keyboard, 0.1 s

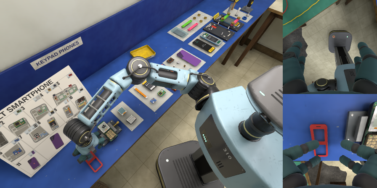R -205 741 198, -1 100 0, 69 1 73, 37, tips 19 -26 111, 19 27 111, -19 27 111, -19 -27 111. L 100 476 -89, 0 100 0, -28 0 96, 112, tips 19 66 131, 19 -66 131, -19 -66 131, -19 66 131. Base. Camera 1600, 1 83 56, 100 -2 0

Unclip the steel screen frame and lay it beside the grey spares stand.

R> d6 w20 L> w1
